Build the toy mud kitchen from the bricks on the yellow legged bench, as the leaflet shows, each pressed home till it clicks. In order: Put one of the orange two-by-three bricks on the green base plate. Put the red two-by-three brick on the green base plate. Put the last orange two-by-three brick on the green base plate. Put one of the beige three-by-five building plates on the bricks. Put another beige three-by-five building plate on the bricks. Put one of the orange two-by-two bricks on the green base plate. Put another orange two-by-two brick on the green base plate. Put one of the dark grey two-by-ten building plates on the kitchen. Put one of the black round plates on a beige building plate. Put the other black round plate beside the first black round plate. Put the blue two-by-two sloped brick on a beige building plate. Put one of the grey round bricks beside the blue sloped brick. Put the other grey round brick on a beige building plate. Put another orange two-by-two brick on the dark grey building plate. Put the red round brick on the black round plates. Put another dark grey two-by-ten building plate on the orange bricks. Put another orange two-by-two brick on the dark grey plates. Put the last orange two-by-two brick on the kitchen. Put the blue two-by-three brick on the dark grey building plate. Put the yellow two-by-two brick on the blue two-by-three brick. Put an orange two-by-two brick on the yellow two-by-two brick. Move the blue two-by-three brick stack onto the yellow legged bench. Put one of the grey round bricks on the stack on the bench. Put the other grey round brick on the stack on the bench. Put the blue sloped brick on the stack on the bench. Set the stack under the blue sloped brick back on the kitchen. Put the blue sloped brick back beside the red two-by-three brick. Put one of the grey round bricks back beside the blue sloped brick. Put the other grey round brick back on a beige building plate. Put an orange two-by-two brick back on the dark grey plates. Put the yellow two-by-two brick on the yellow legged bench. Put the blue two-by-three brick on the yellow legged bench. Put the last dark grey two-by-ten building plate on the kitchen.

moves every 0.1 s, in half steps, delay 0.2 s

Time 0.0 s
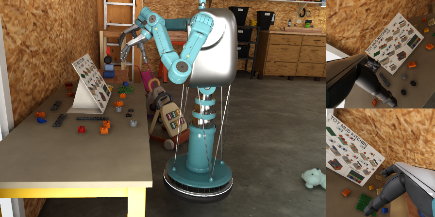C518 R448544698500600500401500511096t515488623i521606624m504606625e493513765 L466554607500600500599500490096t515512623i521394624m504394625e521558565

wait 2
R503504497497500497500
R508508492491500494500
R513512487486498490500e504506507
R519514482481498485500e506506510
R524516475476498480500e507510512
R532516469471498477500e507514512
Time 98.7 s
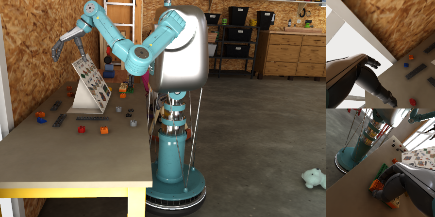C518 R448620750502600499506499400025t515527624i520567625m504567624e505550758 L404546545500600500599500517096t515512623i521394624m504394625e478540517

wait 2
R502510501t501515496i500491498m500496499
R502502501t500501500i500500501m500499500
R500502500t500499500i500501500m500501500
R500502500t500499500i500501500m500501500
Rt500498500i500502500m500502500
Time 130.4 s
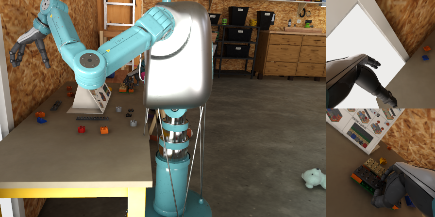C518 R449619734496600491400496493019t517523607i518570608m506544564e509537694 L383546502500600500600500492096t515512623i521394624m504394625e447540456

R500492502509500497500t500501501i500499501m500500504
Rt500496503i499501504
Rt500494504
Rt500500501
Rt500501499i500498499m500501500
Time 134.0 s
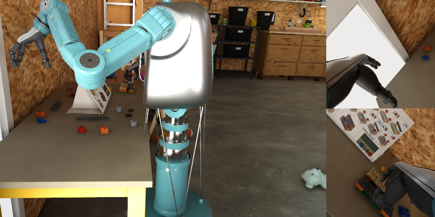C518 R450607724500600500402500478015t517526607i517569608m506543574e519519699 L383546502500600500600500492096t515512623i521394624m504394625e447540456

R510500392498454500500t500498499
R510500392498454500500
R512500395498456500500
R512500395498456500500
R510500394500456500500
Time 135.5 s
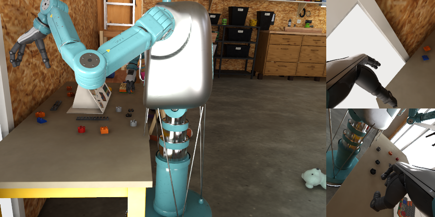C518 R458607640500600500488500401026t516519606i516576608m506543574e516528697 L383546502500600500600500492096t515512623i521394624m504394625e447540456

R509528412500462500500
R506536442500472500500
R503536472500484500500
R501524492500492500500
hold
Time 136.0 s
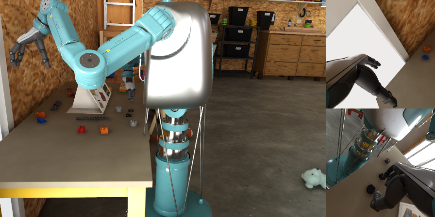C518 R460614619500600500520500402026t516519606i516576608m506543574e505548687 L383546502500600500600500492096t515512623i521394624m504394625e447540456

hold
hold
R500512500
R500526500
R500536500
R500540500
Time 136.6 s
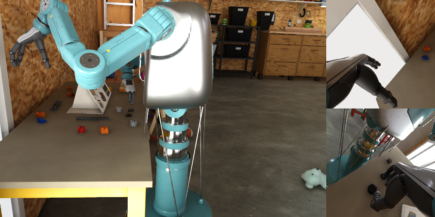C518 R461617619500600500522500403026t516519606i516576608m506543574e504550685 L383546502500600500600500492096t515512623i521394624m504394625e447540456

R500534498
R500526500
R500520500
R500516500
R500508500
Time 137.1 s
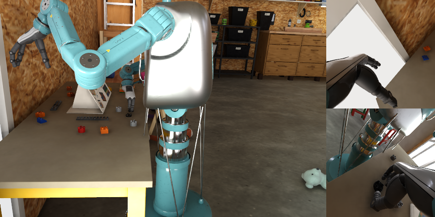C518 R461626618500600500522500403026t516519606i516576608m506543574e504554682 L383546502500600500600500492096t515512623i521394624m504394625e447540456

hold
hold
Rt501504500i501495500
hold
hold
Rt500502500i500496501
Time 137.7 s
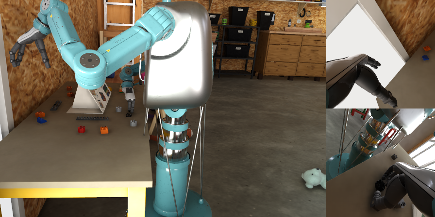C518 R461627618500600500522500403023t517520606i517573607m506543574e504555682 L383546502500600500600500492096t515512623i521394624m504394625e447540456

Ri500496501
Rt500500501i500496501
Rt499496500i500496500
Rt500501500i500499500
Rt500504499i500499499m500500499
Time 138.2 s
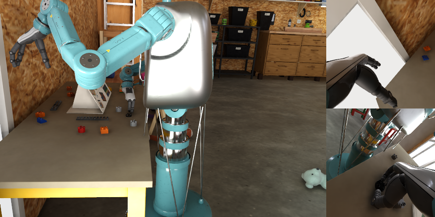C518 R461627618500600500522500402018t517523607i517567607m506543574e504555682 L383546502500600500600500492096t515512623i521394624m504394625e447540456

Rt501507499i501497499m500500497
R500500502i501496499
R500492500t501505499i501494499m500500497
R500486500m500500497
R500482500i501493498m500500497
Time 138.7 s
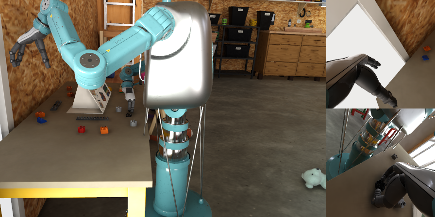C518 R461627618500600500522500403016t517524606i518567607m506543571e504555682 L383546502500600500600500492096t515512623i521394624m504394625e447540456

R500474500t500505498m500500497
R500462500
R500456500m500500497
R500456500
R500468500m500500497
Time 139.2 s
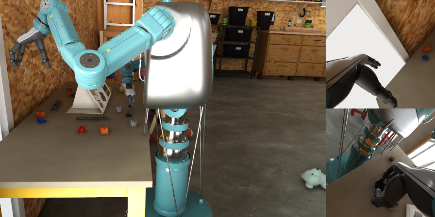C518 R461620618500600500522500402015t518525607i518567608m506543567e504552684 L383546502500600500600500492096t515512623i521394624m504394625e447540456

R500484500
R500496500
Rt499505498m500501499
hold
R496498511500506500500
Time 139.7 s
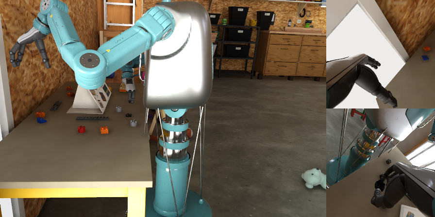C518 R461614618500600500522500402015t518525607i518567608m506544564e504550686 L383546502500600500600500492096t515512623i521394624m504394625e447540456

R493494529500514500500
R487488555500526500500
R480486580500538500500
R475486597500544500500
R472490605500548500500
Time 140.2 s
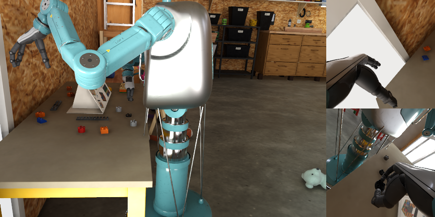C518 R459613627500600500508500400015t517525607i518567608m506544563e507546689 L383546502500600500600500491096t515512623i521394624m504394625e447540456

R472492607500550500500
R474494607500550500500
R474496607500548500500
R472500607500548500500
R472500607502548498500
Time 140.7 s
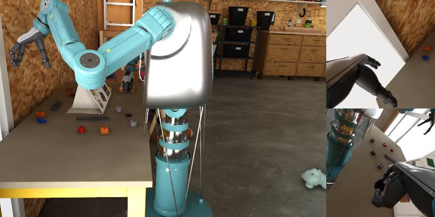C518 R452610654501600500465500406015t517525607i518567608m506544563e516530696 L383546502500600500600500491096t515512623i521394624m504394625e447540456

R474500607502550498500
R474500607502550500500
R472502607500550500500
R472502607500548500500
R472500607502548500500e488508500
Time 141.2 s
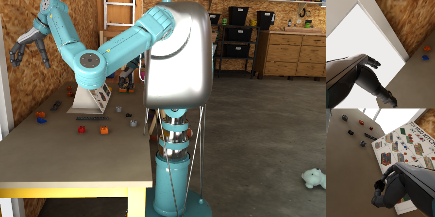C518 R444610683502600500427501431015t517525607i518567608m506544563e519524698 L383546502500600500600500492096t515512623i521394624m504394625e447540456

R474500607502550498500e488508498
R474500607502550498500e482516497
R474504603500548500500e475526494
R473508599500546500500
R479516578502538500500
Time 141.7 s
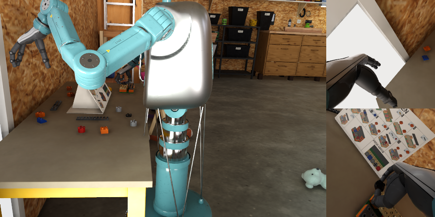C518 R437610711502600498405502470015t517525607i518567608m506544563e516527697 L383546502500600500600500492096t515512623i521394624m504394625e447540456

R489526543502522498500
R495526515502508498500
R499516504502502500500
R500508502
R500504500
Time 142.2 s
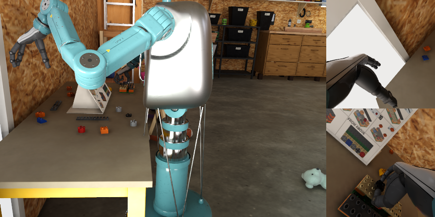C518 R434615725502600498400502493015t517525607i518567608m506544563e509535694 L383546502500600500600500492096t515512623i521394624m504394625e447540456

hold
R500502500
hold
R500500500500502500500
hold
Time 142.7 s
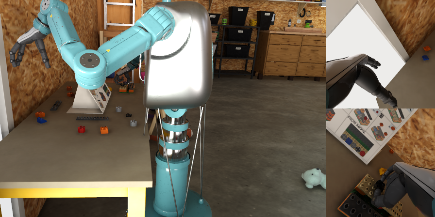C518 R434616725502600498400502493015t517525607i518567608m506544563e508535694 L383546502500600500600500492096t515512623i521394624m504394625e447540456

hold
hold
R500506500
R500510500
R500510500
R500508500
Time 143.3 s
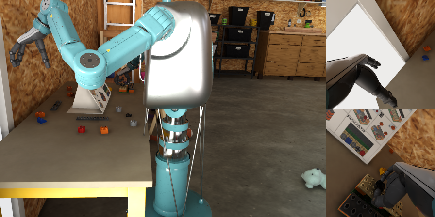C518 R434617725502600498400502493015t517525607i518567608m506544563e508536694 L383546502500600500600500492096t515512623i521394624m504394625e447540456

R500506500
R500506500
hold
hold
R500502500t500504498i501495498
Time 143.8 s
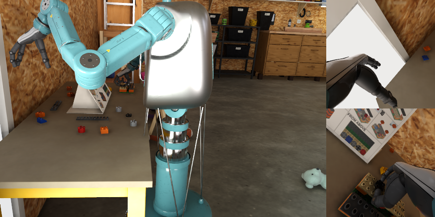C518 R434618725502600498400502494015t517525607i518567608m506544563e508537693 L383546502500600500600500492096t515512623i521394624m504394625e447540456

Rt500501499i500498499
R498500500t500499500i500501500
Rt500498500
R500492500t500497500i500502500
R502486500502500502500t500504499i500497499m500499511
R504482503t500506498i500495498m500499509
R504486503502500502500t500507498i500494498m500500506
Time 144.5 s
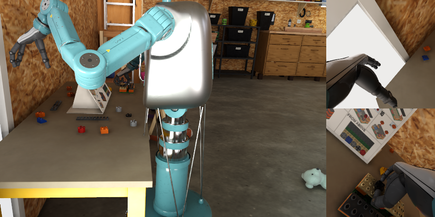C518 R434617725502600499400502494018t517523607i518568608m506544564e508537693 L383546502500600500600500492096t515512623i521394624m504394625e447540456

R502492502t500502500i500497500m500500503
Rt501502501i500497501
hold
Rt500503501
R500502500t500503500
Rt500507497i501493497m500501499
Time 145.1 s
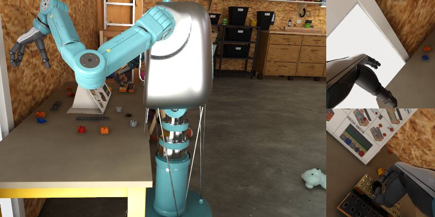C518 R434615726500600500400500494007t518530606i518561608m507543574e510534695 L383546502500600500600500492096t515512623i521394624m504394625e447540456

R500506500t500501499i500499500m500501500
R500510500t500501499i500498499
R500512500t500499502i499503502
R500514500
R502518500
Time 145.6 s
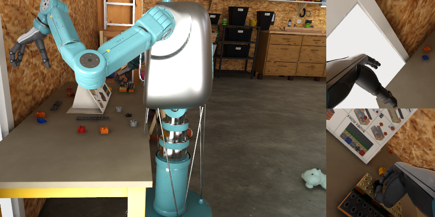C518 R434616726500600500400500494002t517534605i519558606m507544574e510535694 L383546502500600500600500492096t515512623i521394624m504394625e447540456

R502524500t500499501i499503502
R502528500
R502526498t500498502
R502528498t500498503i499503503
Rt500497504
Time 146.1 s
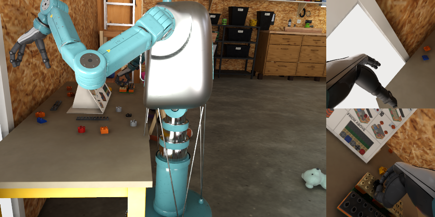C518 R434617726499600500400499494001t518535604i519559606m507544574e508537693 L383546502500600500600500491096t515512623i521394624m504394625e447540456

Ri499504504
hold
R502524498t500494505i499508504
R502514498t499493505
R502500498t500492506i498509505
R505482497t500492505i498508504
R506464491500496500500t500490503i499506501
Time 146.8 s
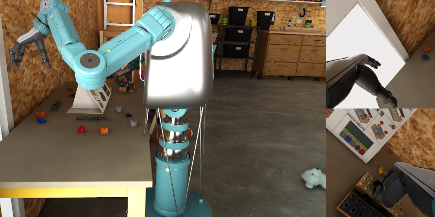C518 R434617726500600500400500494004t517534605i518562607m507544574e508537693 L383546502500600500600500492096t515512623i521394624m504394625e447540456

R509458461500488500500t499490501i499505498
R515466425500480500500t499490499i500507497
R521482400500474500500t499494499
R522492392498470500500t500498498
R523498388498470500500t500500498
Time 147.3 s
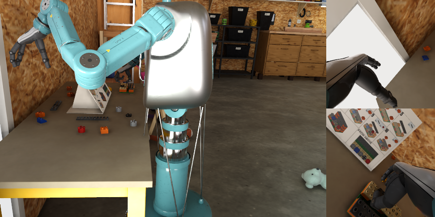C518 R436609715500600501401500483025t517519609i517573608m507544574e516528697 L383546502500600500600500492096t515512623i521394624m504394625e447540456

R521500388498470500500
R523500388498470500500
R523500390498470500500
R523500390498470500500
R521500388498470500500
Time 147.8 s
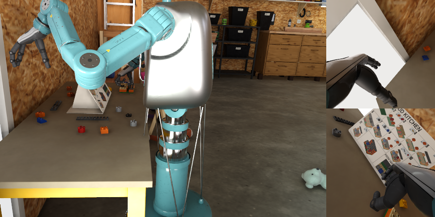C518 R442609686500600500410500457026t517518607i517575608m507544574e520518699 L383546502500600500600500492096t515512623i521394624m504394625e447540456

R521500388500470500500
R523500388500470500500
R523500390498470500500e491530494
R521500388498470500500e487540492
R521500388500470500500
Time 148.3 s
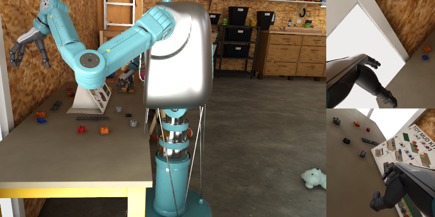C518 R448609657500600500425500434026t517518607i517575608m507544574e520521698 L383546502500600500600500492096t515512623i521394624m504394625e447540456

R523500388500470500500
R523500390498470500500
R523500390498470500500
R523502390500470500500
R523506390500470500500
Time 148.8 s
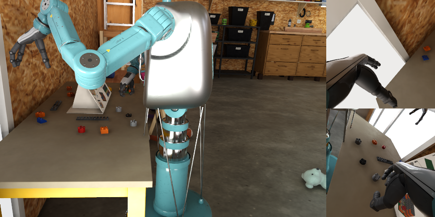C518 R454609627500600500445500416026t517518607i517575608m507544574e516535694 L383546502500600500600500492096t515512623i521394624m504394625e447540456

R522512394500472500500
R520520404500474500500
R513528433498480500500
R506534465498488500500
R502524488
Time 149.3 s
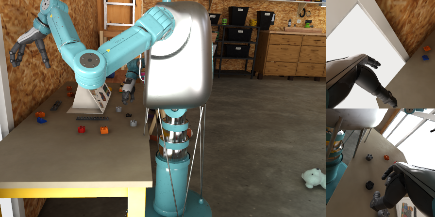C518 R460612600500600500468500405026t517518607i517575608m507544574e508555682 L383546502500600500600500492096t515512623i521394624m504394625e447540456

R503510496500498500500
hold
R500500500
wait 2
R500500502
hold
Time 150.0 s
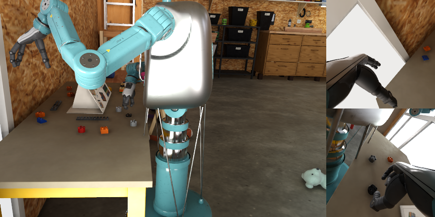C518 R460616597500600500472500404026t517518607i517575608m507544574e507559678 L383546502500600500600500492096t515512623i521394624m504394625e447540456

R498500502
hold
hold
hold
R500512498
R500526498
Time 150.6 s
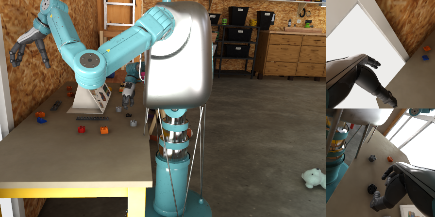C518 R460616598500600500472500404026t517518607i517575608m507544574e507558679 L383546502500600500600500492096t515512623i521394624m504394625e447540456

R502536498
R502540500
R500534500
R500524500
R500518500
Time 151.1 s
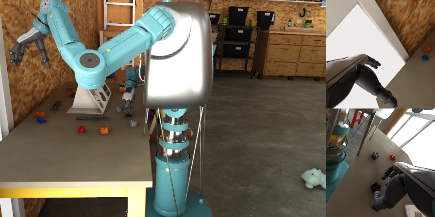C518 R460623597500600500472500404026t517518607i517575608m507544574e507560677 L383546502500600500600500492096t515512623i521394624m504394625e447540456

R500516500
R500510500
R500504500
Rt500503500i500498501
Rt500505500i500495501
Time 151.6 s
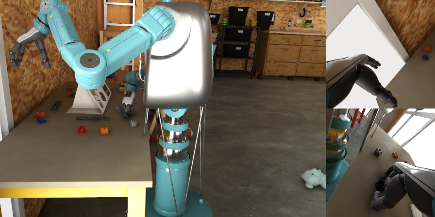C518 R460627597500600500472500404026t517518606i517575607m507544574e507562676 L383546502500600500600500492096t515512623i521394624m504394625e447540456

hold
Ri500495500
Ri500495500
Ri500495500
Rt500503500i500495500
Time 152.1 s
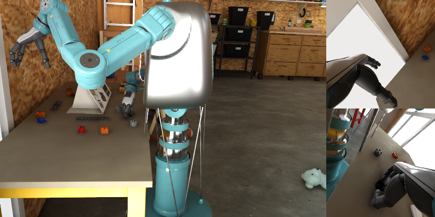C518 R460627597500600499472499404019t517523606i517570607m507544574e507562675 L383546502500600500600500492096t515512623i521394624m504394625e447540456

Rt500499500i500500501
Rt500502499i500499499m500500499
Rt500504499i500497499m500500497
Ri501496499
R500496502t501505499i501494499m500500497
R500488502m500500497
R500482500t501505498i501493498m500500497
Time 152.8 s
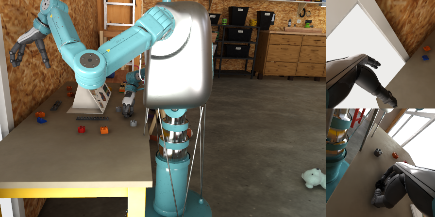C518 R460627597500600500472500404016t517525606i517567607m507544571e507562675 L383546502500600500600500492096t515512623i521394624m504394625e447540456

R500480500m500500497
R500470500
R500458500t499505498m500500497
R500456500
R500460500m500500497
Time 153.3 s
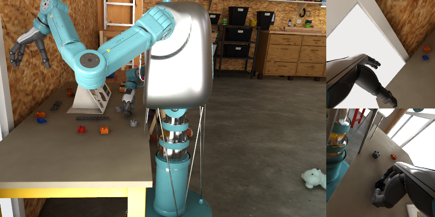C518 R460623597500600500472500404015t518525607i517567608m507544567e507560677 L383546502500600500600500492096t515512623i521394624m504394625e447540456

R500476500
hold
R500498500t500505498m500501499
hold
R499500504
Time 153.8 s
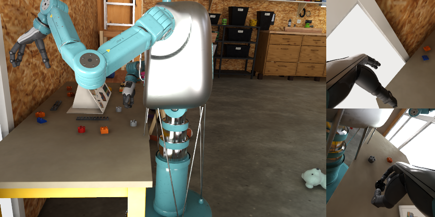C518 R460615597500600500472500404015t517525607i517567608m507544564e506558679 L383546502500600500600500492096t515512623i521394624m504394625e447540456

R495496519500506500500
R491490541500514500500
R486486569500520500500
R481484590500526500500
R477484602500530498500
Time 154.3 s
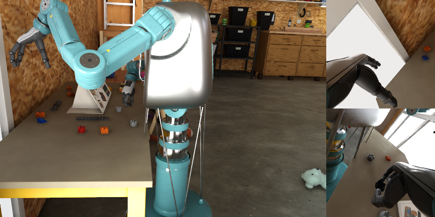C518 R459613602500600500467500405016t517525607i517567608m507545563e508556681 L383546502500600500600500492096t515512623i521394624m504394625e447540456

R476488605498532498500
R476492607498532500500
R475494609500532500500
R476496607500532500500
R476500607500530500500
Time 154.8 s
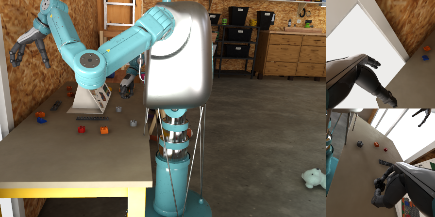C518 R453610628501600499443500418016t517525607i517567608m507545563e516537693 L383546502500600500600500491096t515512623i521394624m504394625e447540456

R478500608500530500500
R477500610500532500500
R477500610500532498500
R475500609500532498500
R476500607502532500500
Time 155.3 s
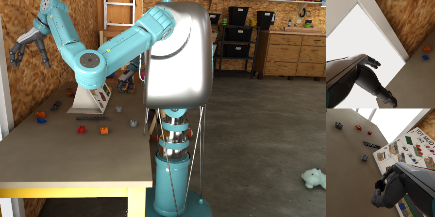C518 R447609656501600498422499437016t517525607i517567608m507545563e519522698 L383546502500600500600500492096t515512623i521394624m504394625e447540456

R476502607502532500500
R478502608500532500500
R478500608500530500500
R478500608500530500500
R476502607500532500500
